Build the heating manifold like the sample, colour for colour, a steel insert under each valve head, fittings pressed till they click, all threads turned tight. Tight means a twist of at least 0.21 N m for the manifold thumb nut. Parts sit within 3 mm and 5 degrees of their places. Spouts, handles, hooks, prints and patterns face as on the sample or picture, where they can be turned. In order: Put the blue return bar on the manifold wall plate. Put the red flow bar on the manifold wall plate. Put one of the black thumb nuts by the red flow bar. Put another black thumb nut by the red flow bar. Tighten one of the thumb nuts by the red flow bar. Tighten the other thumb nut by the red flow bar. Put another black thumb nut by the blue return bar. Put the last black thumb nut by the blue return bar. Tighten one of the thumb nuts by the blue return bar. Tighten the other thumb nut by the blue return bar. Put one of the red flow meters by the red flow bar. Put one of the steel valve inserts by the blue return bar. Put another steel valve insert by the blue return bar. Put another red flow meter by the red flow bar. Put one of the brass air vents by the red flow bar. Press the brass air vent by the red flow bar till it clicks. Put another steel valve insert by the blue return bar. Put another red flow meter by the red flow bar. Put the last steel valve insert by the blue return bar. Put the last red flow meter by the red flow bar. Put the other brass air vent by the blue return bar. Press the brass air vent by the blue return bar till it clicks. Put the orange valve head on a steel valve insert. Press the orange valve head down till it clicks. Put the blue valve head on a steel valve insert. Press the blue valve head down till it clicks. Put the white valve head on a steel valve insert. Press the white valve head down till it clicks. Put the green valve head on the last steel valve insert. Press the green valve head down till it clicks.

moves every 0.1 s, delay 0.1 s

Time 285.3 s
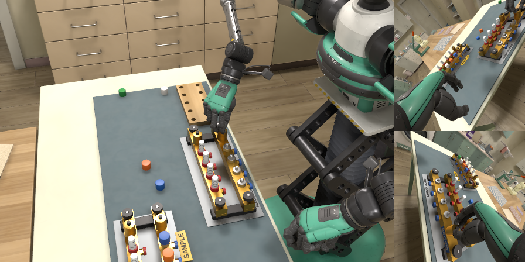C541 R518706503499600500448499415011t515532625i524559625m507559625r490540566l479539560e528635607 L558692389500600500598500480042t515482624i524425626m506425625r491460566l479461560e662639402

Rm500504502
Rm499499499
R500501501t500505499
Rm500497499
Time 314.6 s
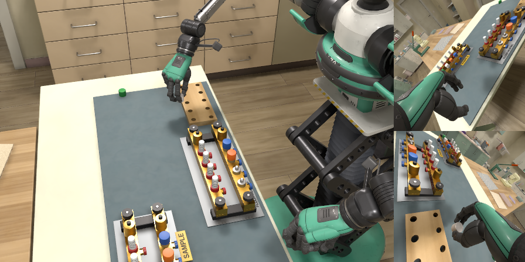C541 R487710547499600498448497415018t515531624i524563625m507565625r490541557l478540551e549637631 L558692389500600500598500480042t515482624i524425626m506425625r491460566l479461560e662639402

R526490450m499491497l500501500e477490480
R526490450
R525489450
R526490449
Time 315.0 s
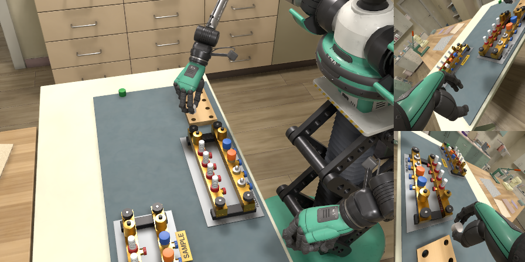C541 R499706524499600498447498415018t515531624i524563625m506565626r490543556l478542551e538633620 L558692389500600500598500480042t515482624i524425626m506425625r491460566l479461560e662639402

R526490449
R526490449499500501500e475493462
R527489450e477492458
R526489450e479493454
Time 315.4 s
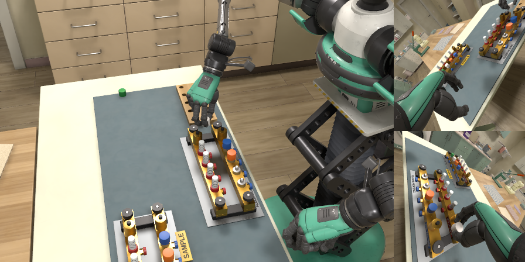C541 R509702503499600498448498415018t515531624i524563625m506565626r490543556l478542551e527630605 L558691389500600500598500480042t515482624i524425626m506425625r491460566l479461560e662639402

R526490449e481496450
R526492449e484497448
R526495450e488499447
R525499453e492502448
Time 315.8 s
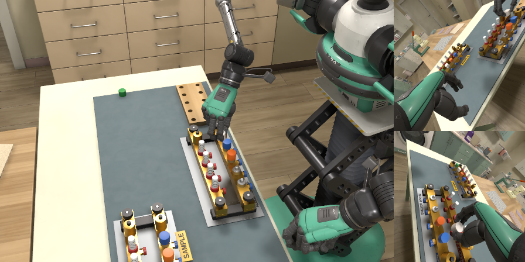C541 R519699485499600498448498415018t515531624i524563625m506565626r490543556l478542551e522629590 L558692389500600500598500480042t515482624i524425626m506425625r491460566l479461560e662639402

R521507462
R515515474
R507517486
R502516495
